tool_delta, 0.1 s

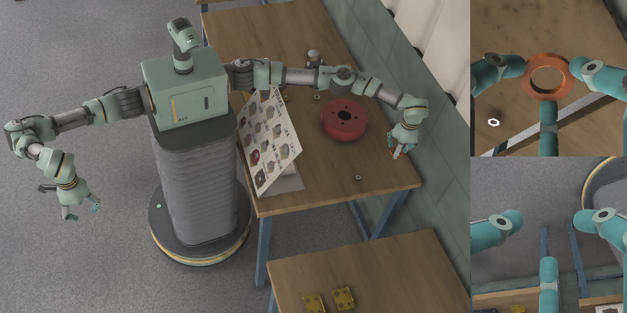R -482 1246 741, 0 100 0, 50 0 87, 50, tips 0 -33 147, 29 16 147, -29 17 147. L 641 1426 1119, 0 100 0, 100 0 4, 44, tips 0 29 146, 27 -15 146, -27 -15 146. Base. Camera 1518, 0 80 61, 100 0 0

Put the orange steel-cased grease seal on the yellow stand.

R499499501500500500501t500500500i500500500m501500500 L499500500500500500485t500498499i497501499m502501500 B495501500
